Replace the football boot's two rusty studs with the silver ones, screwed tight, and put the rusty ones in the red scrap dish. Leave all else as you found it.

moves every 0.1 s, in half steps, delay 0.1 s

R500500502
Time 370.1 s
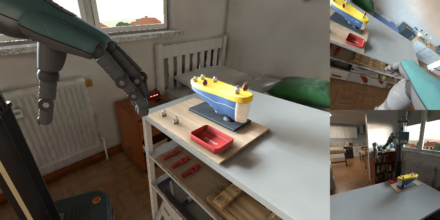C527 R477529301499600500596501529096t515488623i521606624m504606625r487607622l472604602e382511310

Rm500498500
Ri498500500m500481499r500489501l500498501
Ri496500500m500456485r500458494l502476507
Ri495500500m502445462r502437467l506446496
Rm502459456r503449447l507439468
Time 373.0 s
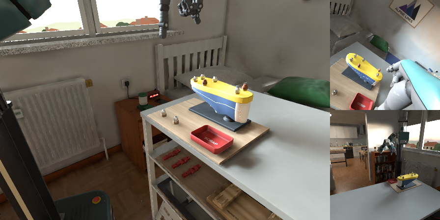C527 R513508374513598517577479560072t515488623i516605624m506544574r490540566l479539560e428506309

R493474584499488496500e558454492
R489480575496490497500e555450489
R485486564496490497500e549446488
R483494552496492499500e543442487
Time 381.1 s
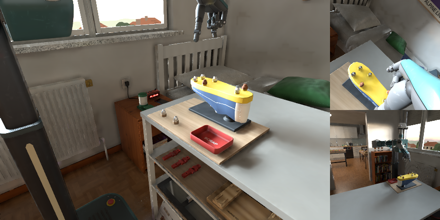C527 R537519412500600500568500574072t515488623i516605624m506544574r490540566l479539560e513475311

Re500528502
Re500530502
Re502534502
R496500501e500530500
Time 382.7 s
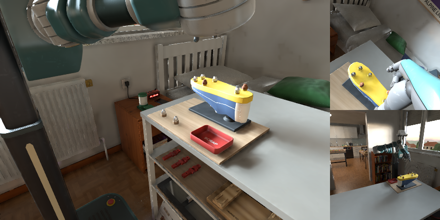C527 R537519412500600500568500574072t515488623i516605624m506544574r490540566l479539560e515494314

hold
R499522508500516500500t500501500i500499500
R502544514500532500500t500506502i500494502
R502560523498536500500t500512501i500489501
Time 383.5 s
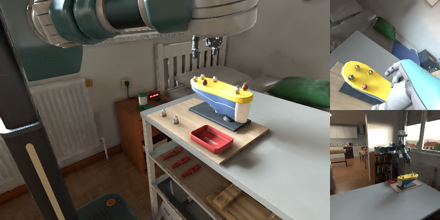C527 R539536418500600500588500548048t515503625i516590625m506544574r490540566l479539560e521497323

R502558521500538500500t500513500i500489500e522510548
R501548518500538498500t500510500i500489500e520508548
R500538514498534498500t500509500i500495500
R499518508498522500500t500507500i500495500
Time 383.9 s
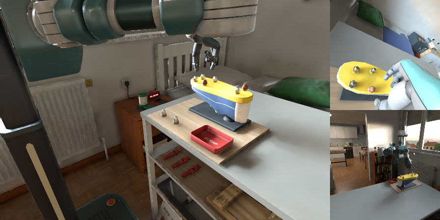C527 R540549422500600500598500521029t515516625i516576626m506544574r490540566l479539560e526499334

R497504504500508500500t500503500i499496500
Rt500503499i500494499l500500499
R496500499t501518495i502481495m500500498r500501498l500500498
R498504500t500502500i500497500m500500501r500501500l500500499
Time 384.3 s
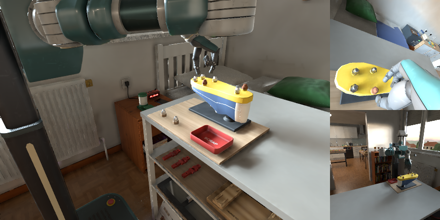C527 R540551423500600500599500511020t515522625i515571625m506544574r490540566l479539560e527499338

R500520500t500501500i500499500m500500501
R500538500500498500500t499493502i498508502r500500501l500500501
R498542500i499504501
R498536500t500501501i499500501
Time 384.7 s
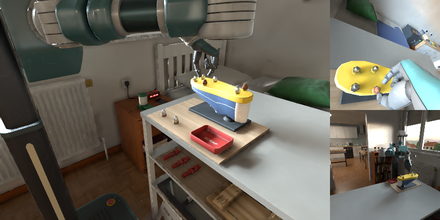C527 R540555423500600500599500512012t515527624i516565625m506544575r490541566l479539559e527501338

R498522502t500505500i500493500
R498510502t500506500i500495500
Rt500506500i501494500
Rt500504500i500499500
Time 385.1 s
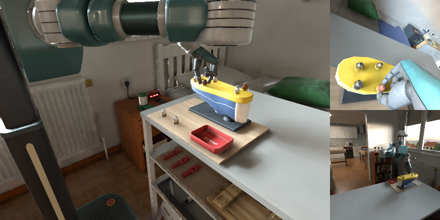C527 R541561423500600500599500512008t515530624i515563626m506544574r490540566l478539560e527504338

Rt500500499i500498500
Rt501512496i502486495m500500498r500500499l501500499
Rt503525490i505474489m500500497r500500497l501500497
Rt504533485i507467483m500500497
R496498499500498500500m500500497r500500497l501500497
R496498499500484500500m500500497r500500497l501501497
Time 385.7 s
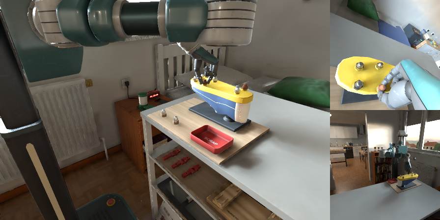C527 R541561423500600500599500512003t515533624i516560625m506544572r490540564l479539557e527504338

R496498499500466500500m500500497
R496498501500434500500m500500497r500500497l500500498e478494437
R496498501500406500500i507468483m500500497r500500497l500500498
R495498503502402500500
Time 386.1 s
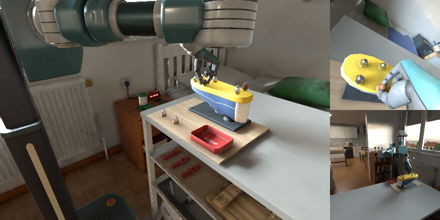C527 R541561423500600499592500539003t519534624i516560625m506544569r490540561l479540554e525503331

R495498505502410500500t496530486m500500497r500501497l500501498
R493498505502416500500t493530486i507467483m500500497
R493498505502420500500
R495498503502424500500m500501498r500501499l500501499
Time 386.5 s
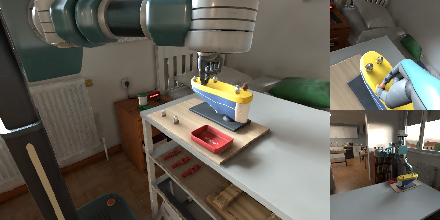C527 R541561423500600499547501588002t520535624i516560625m506544565r490541557l479540552e520503320

R498498502502424500500
R500498502502422500500
R500498502500422500500t505531485m500500499r499502499
R500498502500412498500
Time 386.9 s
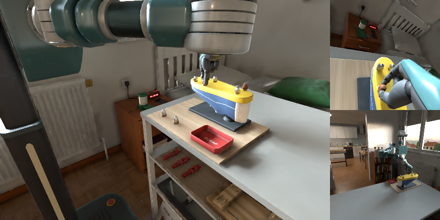C527 R541561423500600500491500600003t513534624i516560625m506545563r490542556l478541551e521504323

R498498502500398498500e532490571
R498498502500392500500
R498498502498390500500e531496599
R498498502498390500500
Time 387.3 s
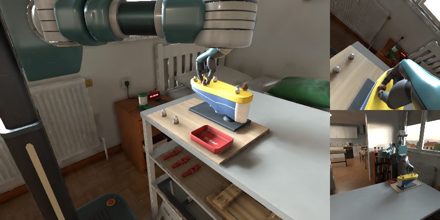C527 R541561424500600500427500569003t514534624i516560625m506545562r490543556l478541551e527504336

R496498501498388498500e519496601
R496500499498388498500
R496500499496390497500t504529487i506470485
R496498499496410499500t501513496i502486495e502494567
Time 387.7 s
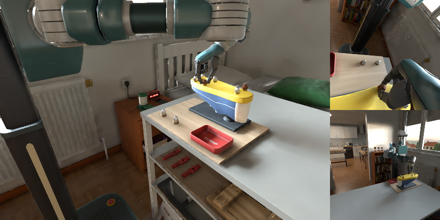C527 R540561424500600501400500493003t514534624i516560625m506545562r490543556l478541551e531504357

R496498499496440499500t500499500i500501500
R498498500498478498500
R498498500498514498500t499499500i500501500
R498500500498554500500t499498500i500501500
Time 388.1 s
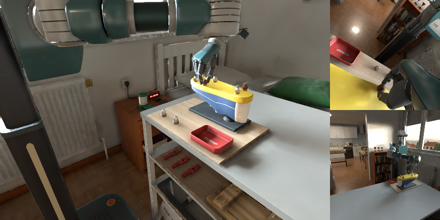C527 R540561424500600501413500450007t515532624i515562626m506545562r490543556l478541551e531503365

R498500500498588500500t500496500i500503500
R498498498498604500500t500494500i499506500m500499505r500498504l500499504
R498496498500608500500i499506499m500499504r500499503l500499503
R498498500500608500500i500503499m500499508r500498507l501498506e486480406
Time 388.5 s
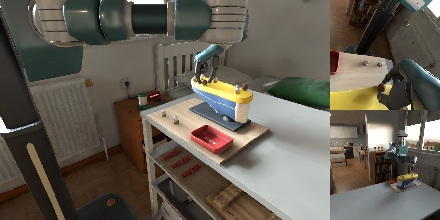C527 R541561424501600500400501505012t514528624i515566626m506545563r490543557l478541551e531505354

R498498500500608500500m500500505r500499504l500500503
R498496500502608500500i500499500r500500504l500500503
R498498498502608498500i500499501m500500502r500500502l500500502
R496498499500600498500m500500502r500500502e468482429
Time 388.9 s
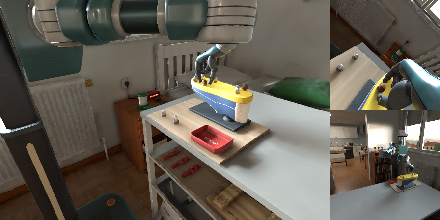C527 R541561424500600499435501576016t514526624i515569625m506544571r490541563l478540557e526503334

R496498501502586500500t501500500m500500502r500500502
R496500501502578500500m500500502r500500502l501500501
R496500499500574500500m500500502r500499501
R494498499500572500500r500499501
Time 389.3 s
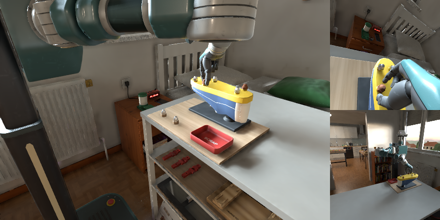C527 R541561423500600500498500600016t515525624i515568626m507544573r490541565l478540558e521500322

R494500499500572500500e495488493
R496500499498574500500
R498498502498576500500
R498498502500580500500e517494533
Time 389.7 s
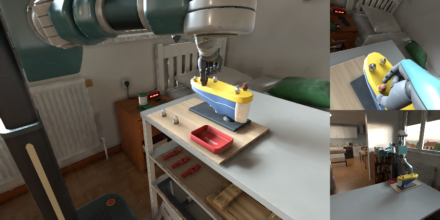C527 R541561423500600499550501587015t515525624i515568626m507543574r490540566l479540559e520498321

R498500500500592500500
R496500499498604500500
R496500501498608500500e535492600
R498500502498608500500
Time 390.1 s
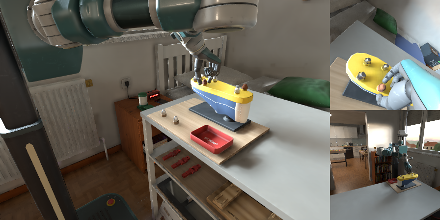C527 R541561423499600501593500536015t515525624i515568626m507543574r490540566l479540559e525497332

R498500500496610499500
R496500499496604499500t500502501i500495500e517508598
R494500501496578501500t500508501i500494500e508492568
R494500499498548502500t500510500i500494499e501482543
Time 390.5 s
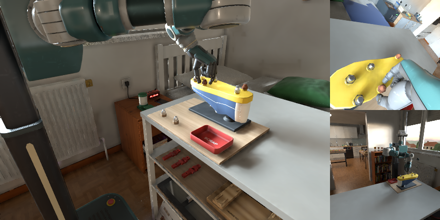C527 R541561423501600501591500458015t515526624i515567626m507543574r490540566l479540559e531497353

R496498497498524500500t500506500i501493500
Rt500502499i500498499
Rt501515494i502486495m500500498r500500498l500500499
Rt503529488i504475488m500500497r500500497l500500497
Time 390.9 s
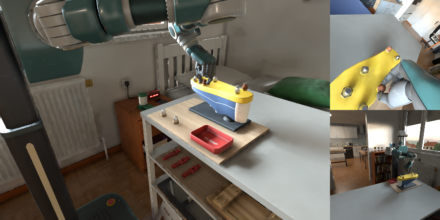C527 R541561423501600500579499439006t515531625i516561626m507544574r490540566l479540559e531494359

R496498501500488502500t504533485i506471486m500500497
R498498502500448500500t503527489i504476489m500500497r500500497e497488459
R498498500500410500500t504524491i502478491m500500497r500500497l501501498
R496498499500392500500t504522492i504480492m500500497l501501498
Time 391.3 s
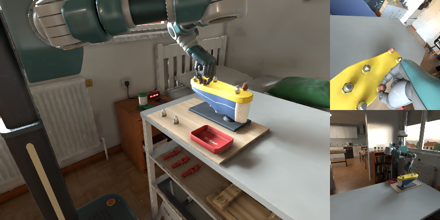C527 R541561423500600500588500453003t514533624i516559625m507544571r490540563l478540556e530494356

R498498502502388500500t503520493i500481493m500500497r500500497l501501498e475504388
R497496504502388500500t508517494i492483493m500500497l500500498
R496496501502392500500t510517494i498483493m500500497r500501497l500500498e464510402
R496498499502402500500t509517494i501483493m500500497l500500498
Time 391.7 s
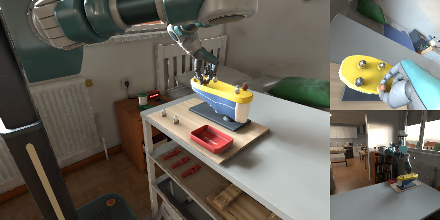C527 R541561423500600499594500533003t512534624i518560626m507544567r490540560l479541554e526494334

R496498501502412500500t505517494r500501498l500501498e474498449
R495498503502420500500t502516494i501483493m500501498r500501498
R495496503502428500500t500515495i502483494
R496496501502432500500
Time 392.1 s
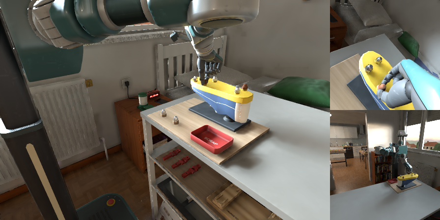C527 R541561423500600499553501585003t518534624i516561625m507544564r490541557l478541551e520494322

R496496501502434500500r500502499
R498496502502432500500e506498511
R498498502500430500500
R496496501500430498500
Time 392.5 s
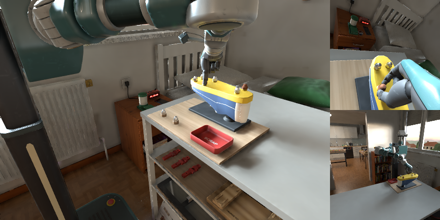C527 R541561423500600500504500600004t518534624i515561625m507545563r490543556l478542551e521494323

R496496501500418500500
R496498501500406500500e528510562
R496498501500398500500
R494498501500392500500t499515495
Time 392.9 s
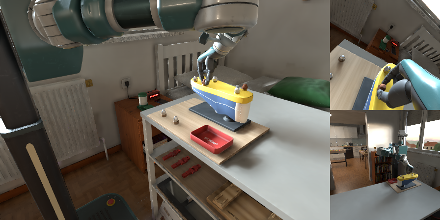C527 R541561424500600499446501584004t518534624i515561625m507545563r490543556l478542551e525497332

R494498501500388500500e525506600
R494498499500388500500
R496498499498388498500e511498597
R496498499498390498500t500514495i503485494
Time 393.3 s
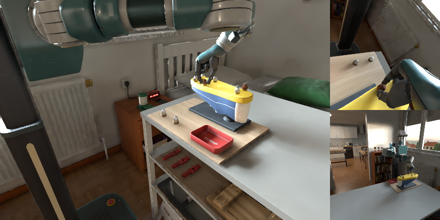C527 R541561424500600501402500518004t517533624i515561625m507545563r490543556l478542551e530498352

R496498497498410500500t500506498i501493498e500494567
R496498497498440500500t500499500i500501500
R498498500498480498500
R498498500498516498500t500499500i500502500
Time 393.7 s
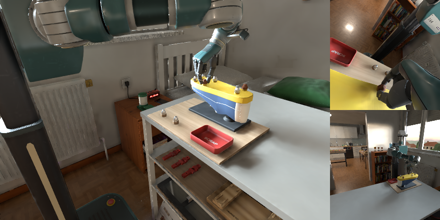C527 R540561424499600500411500454006t517532624i516561625m507545563r490543556l478542551e531497366

R498498500498554498500t500499500i500502500
R500500500500588498500t500497500i500504500e500502443
R498500500500604500500t499495500i500505500m500499505r500498504l500499504
R498498500500608500500t498495500m500499504l500499503
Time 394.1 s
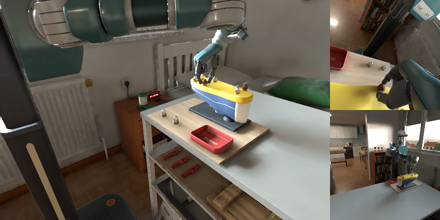C527 R540561424501600500401501488009t517530625i516564625m507545563r490543556l478542551e531498359

R498498500500610500500t498497500m500500506r500498507l501498506e484498406
R498498500502610500500m500500503r500500504l500499503
R498498500502610498500r500500504l500500503
R498498500502608498500m500500502l500500502e468490415
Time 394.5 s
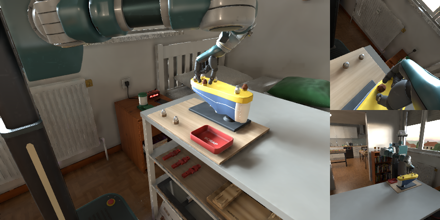C527 R541561424500600499423501564015t515526625i516568625m507544569r490541562l479539557e528497340

R498496500502598500500r500500502l501499502
R496498499502584500500m500500502r500500502l501500501e476480453
R496500501502574498500m499500502l501500501
R496498501500570498500m499500502r500499501l500500501
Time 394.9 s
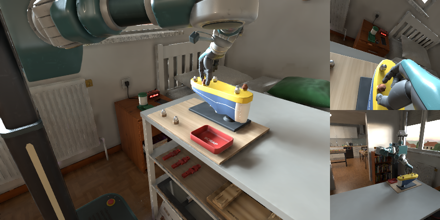C527 R541561423500600499485501599016t515525625i516568625m507544571r490541565l479539559e522494325

R494498501500566500500m500500502
R494498499500566500500m500500502e495504491
R496500499500568500500
R498500500500572500500
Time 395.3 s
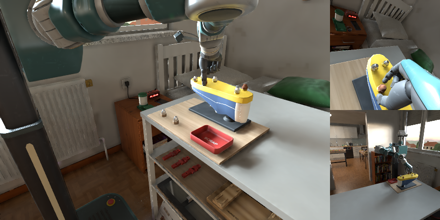C527 R541561423500600499535501594015t515525625i516568625m506543573r490540566l479539560e520492322

R498498502500576500500
R498498502500586500500e522492550
R496500501498598500500
R498500502498606500500e532482595
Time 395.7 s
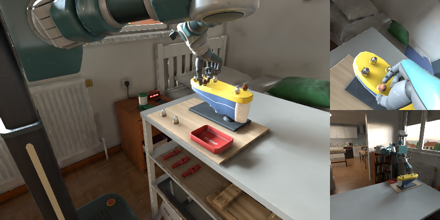C527 R541561423499600500581500558015t515525625i516568625m506543574r490540566l479539560e523492328

R498500502498610500500
R498498500498610500500e522488607
R496500499498608500500t500501500
R494498499496590499500t500507500i500494500
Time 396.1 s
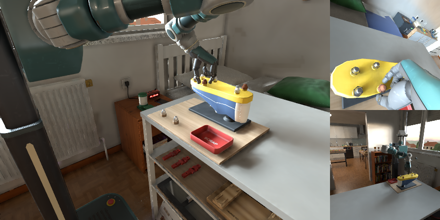C527 R541561423500600501598500482015t515525625i516568625m506543574r490540566l479539560e529489349

R494500499496564501500t500506500i500489500
R496500499498536502500t500505500i500492500
Rt499505500i500494500
Rt500502499
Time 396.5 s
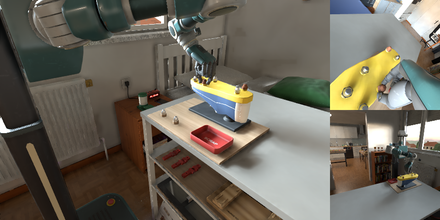C527 R541561423501600500578500437007t515531625i515561626m506544574r490540566l479539560e530490361

Rt501508497i502490497m500500499r500500499l500500499
Rt502514495i503484494m500500497r500500497l501500497
R496500501500472500500t501517494i503482492
R498498502500426500500m500500497r500500497l501501497e495490444
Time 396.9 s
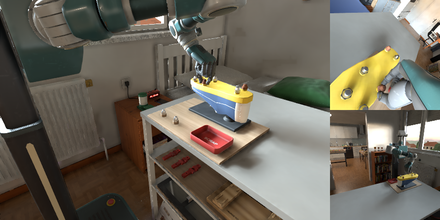C527 R541561423500600500579500438005t516532624i516560626m506544572r490540564l479539558e530491361

R498498500502398500500t501516495m500500497r500500497l501500497
R496498499502390500500i503483494m500500497e482498395
R496498501502388500500m500500497r500500497l500500498
R496496501502388498500e467514389
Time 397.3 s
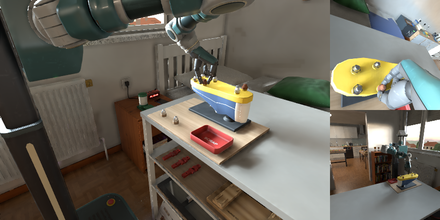C527 R541561423500600499600500508004t516533624i516560625m506544569r491540561l480539555e528489345

R496496501502394498500m500500497r499500497l500500498
R496498501502404500500
R496498501502412500500t501514495m500500497r500501498l500501498e476508449
R496496501502422500500
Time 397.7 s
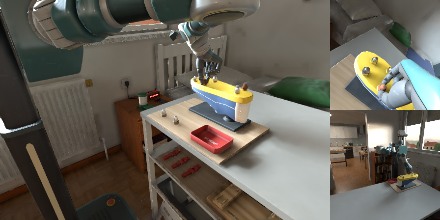C527 R541561423500600499567501574004t515533624i516561626m506544566r490540558l479539553e522492326

R496496501502430500500i503481493m500501498
R498496502502434500500m500501498r499501499l500501499
R498496502502432500500
R498496502502432500500
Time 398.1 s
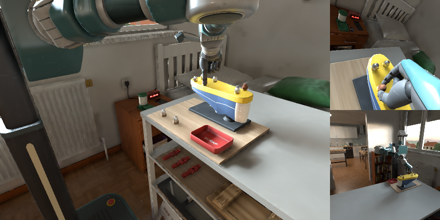C527 R541561423500600499520501598005t515533624i515560626m506545563r490541557l478541551e520492322

R498498502502432500500t502515495r500502499l500501500
R498498502500424500500
R498496502500412500500
R496498499500404500500e529512568
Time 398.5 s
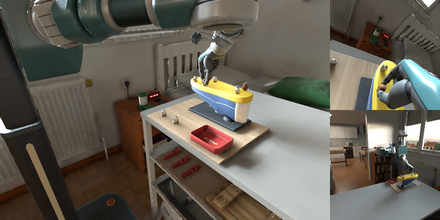C527 R541561424500600499465501594005t516533624i516560626m506545563r490543556l478542551e523496327

R496498499502396500500
R496498499500390498500e528506594
R496498499500388498500
R496498499500390500500e518500605
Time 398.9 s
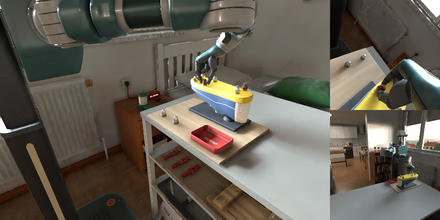C527 R541561424501600500409501541005t516533624i516560626m506545563r490543556l478542551e529498343

R498498500498390500500
R498498500498398498500t500510497i502488496
R498498500498424498500t500502499i501497499e500494557
R498498500498458498500t500499500i500501500
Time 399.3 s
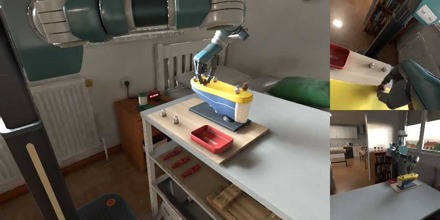C527 R540561424499600501406500466005t516532624i516560626m506545563r490543556l478542551e531498362

R498498500498498498500t500499500i500501500
R498498500498536498500t499498500i499501500
R498498500500572498500t499497500i499502500e500504453
R498498500500598500500t499494500i499507499m500500502r500499502l500499501
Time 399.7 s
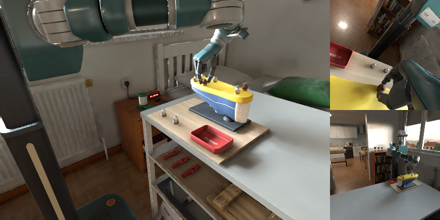C527 R540561424500600500404500474009t516530624i515563626m506545563r490543556l478542551e531498364

R498498500500608500500t500496500i500506499m500497504r500497503l501498505e492502415
R498498500500608500500t499498500m500500505r500498506l500499503
R498498500502608500500i500501500m500498505r500499504l501498505
R498498500502608500500m500500507l500499504e474494406
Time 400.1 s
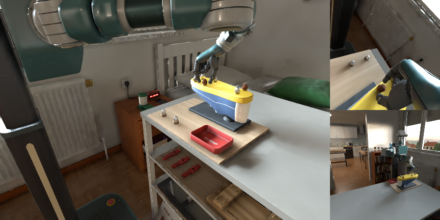C527 R541561424500600499413501550015t515526624i515569625m506544567r490540560l478541554e529498346

R498498500502608500500r500500502
R498498500502602498500i500499500m500501504r500500502e468484425
R496498499502588498500r500500502l501500502
R496498501500576500500r500500502e480480464
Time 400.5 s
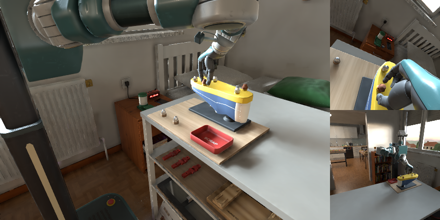C527 R541561423500600499473501596015t515526624i515569625m507543573r490540563l478539558e523495328

R496500501500570500500r500500502
R496498501500566500500r500500502
R494498499500566500500e494502489
R494498499500566500500
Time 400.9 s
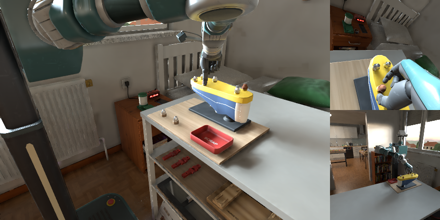C527 R541561424500600499524501597015t515526624i515568625m507544574r490540565l479539560e520491323

R496500499500570500500m500500501
R498500502500576500500
R498500502500582498500
R498500502498592498500e527488564
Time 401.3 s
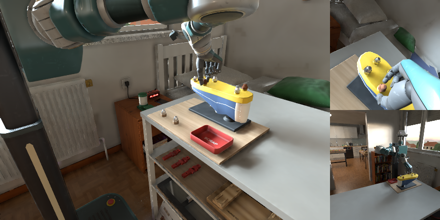C527 R541561423500600500571500570015t515526624i515568625m507543574r490540566l479539560e521492324

R498500502498602500500
R498498502498608500500e531484601
R496500499498610500500
R496498499498610500500e519494603
